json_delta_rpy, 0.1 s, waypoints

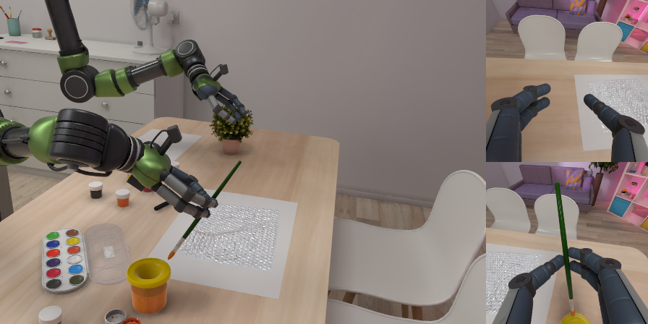R 717 -303 209, 83 13 -54, 21 -97 9, 3, tips 0 -11 145, 12 9 146, -12 9 147. L 639 221 211, 78 -7 -62, -9 -100 0, 50, tips 0 34 146, 12 -33 147, -12 -33 147. Camera 909 -950 569, -19 91 -38, 97 23 6

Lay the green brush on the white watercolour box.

{"right": {"position": {"x": -17.4, "y": 2.8, "z": 1.0}, "rotation": {"roll": 2.0, "pitch": 3.8, "yaw": -4.7}, "grip": 0.00, "thumb": {"thumb_x": 0.0, "thumb_y": 7.6, "thumb_z": -3.0}, "index": {"index_x": 0.0, "index_y": -5.6, "index_z": -1.7}, "middle": {"middle_x": 0.0, "middle_y": -6.4, "middle_z": -2.3}}, "left": {"position": {"x": 0.1, "y": 0.0, "z": -0.3}, "thumb": {"thumb_x": 0.0, "thumb_y": -0.1, "thumb_z": 0.0}, "index": {"index_x": 0.0, "index_y": -0.7, "index_z": -0.3}, "middle": {"middle_x": 0.0, "middle_y": -1.1, "middle_z": -0.1}}}
